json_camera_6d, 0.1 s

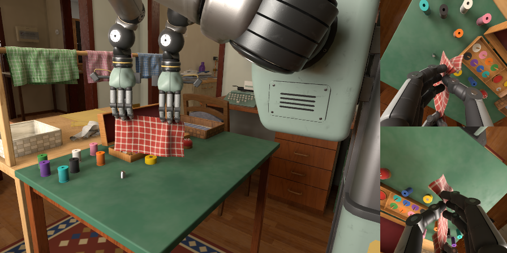R -64 -28 807, -4 96 27, 3 27 -96, 0, tips 0 -4 143, 23 3 145, 0 12 147, -23 3 144. L -209 -40 805, -4 96 29, -2 -29 96, 0, tips 0 5 143, 23 -3 144, 0 -11 147, -23 -3 144. Base. Camera 389, 4 -96 -27
{"right": {"position": [-0.064, -0.028, 0.807], "rotation": [0.999, 0.028, 0.034, 0.026, 0.269, -0.963], "gripper": 0.000, "thumb": [0.000, -0.004, 0.143], "index": [0.023, 0.003, 0.145], "middle": [0.000, 0.012, 0.147], "ring": [-0.023, 0.003, 0.144]}, "left": {"position": [-0.209, -0.040, 0.805], "rotation": [-0.999, -0.031, -0.035, -0.025, -0.287, 0.958], "gripper": 0.000, "thumb": [0.000, 0.005, 0.143], "index": [0.023, -0.003, 0.144], "middle": [0.000, -0.011, 0.147], "ring": [-0.023, -0.003, 0.144]}, "base": [0.000, 0.000, 0.000]}

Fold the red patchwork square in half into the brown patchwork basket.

{"right": {"position": [-0.063, -0.028, 0.808], "rotation": [0.999, 0.029, 0.035, 0.026, 0.267, -0.963], "gripper": 0.000, "thumb": [0.000, 0.001, 0.141], "index": [0.023, 0.004, 0.145], "middle": [0.000, 0.005, 0.144], "ring": [-0.023, 0.003, 0.144]}, "left": {"position": [-0.209, -0.040, 0.806], "rotation": [-0.999, -0.033, -0.035, -0.024, -0.285, 0.958], "gripper": 0.000, "thumb": [0.000, -0.003, 0.139], "index": [0.023, -0.003, 0.144], "middle": [0.000, -0.001, 0.144], "ring": [-0.023, -0.002, 0.143]}, "base": [0.025, -0.033, -0.100]}
